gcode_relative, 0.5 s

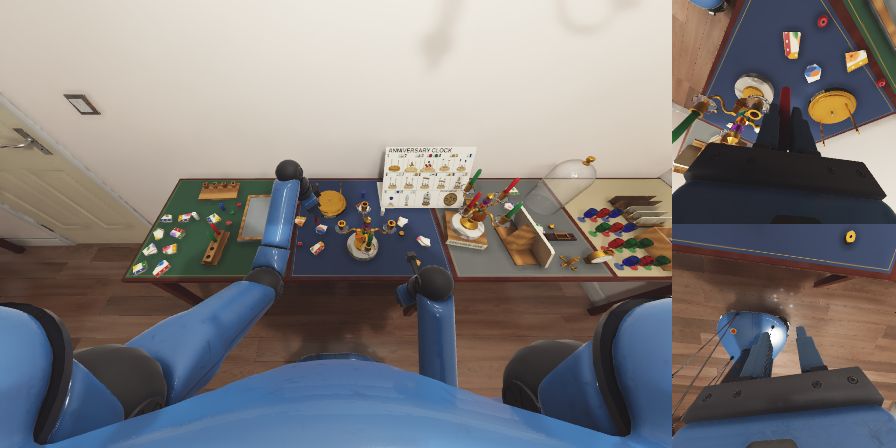R 320 -216 992, 18 0 -98, 28 -96 5, 35. L 624 66 1031, 11 -28 -95, 86 51 -5, 18. Base. Head -1 54. Camera 103 -1 1681, 58 -1 -81, -1 -100 0

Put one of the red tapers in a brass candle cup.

T2 G91 G1 X-3.9 Y-93.0 Z6.0 A-0.8 B-3.0 C-7.8 S12.3
